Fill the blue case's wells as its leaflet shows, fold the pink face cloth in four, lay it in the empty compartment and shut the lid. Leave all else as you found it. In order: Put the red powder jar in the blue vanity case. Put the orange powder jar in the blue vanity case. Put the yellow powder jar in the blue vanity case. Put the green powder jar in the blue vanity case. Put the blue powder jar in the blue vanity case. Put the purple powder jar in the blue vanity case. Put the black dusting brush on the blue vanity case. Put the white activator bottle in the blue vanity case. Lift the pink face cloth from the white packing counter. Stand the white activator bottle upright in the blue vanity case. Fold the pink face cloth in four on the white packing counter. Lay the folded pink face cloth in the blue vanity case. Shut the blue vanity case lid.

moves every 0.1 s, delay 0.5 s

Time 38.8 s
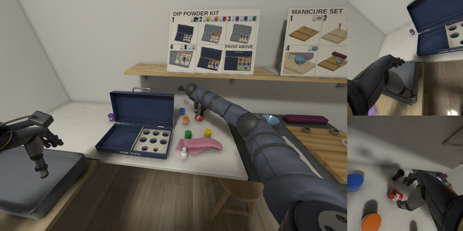C534 R544605420508599507573490567054t515513625i524581625m506581625r490540566l479539560e571567335 L410575308500600500541500409096t515512623i521394624m504394625r487393622l472396602e369559231 E476534

hold
hold
hold
R500507500t500501500e501498500
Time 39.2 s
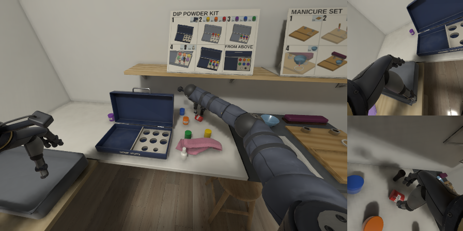C534 R544606421508599507574489566054t515512625i524581625m506581625r490540566l479539560e569568335 L410575308500600500541500409096t515512623i521394624m504394625r487393622l472396602e368559231 E476534

R499514500500499500500t500502500m500499500e501503499
R500518500t500501500i500499500e500508499
R499520500500499500500e500510498
R500518500t500505500i500497500m500497500r500500499l500501499e500507499
R500515499500499500500t499500500i500499500m500499500r499500500
R500508499t499500500
Rl500500501
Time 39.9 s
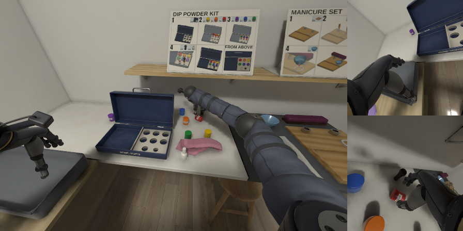C534 R544610421508599507573489567053t515513625i524581625m506581625r490540566l479539560e569569335 L410576308500600500541500409096t515512623i521394624m504394625r487393622l472396602e368559231 E476534

hold
Rt500504500i500496500m500496500r501500500
R500500500t500505500i500495500m500495500
Rt500505500i500495500m500495500
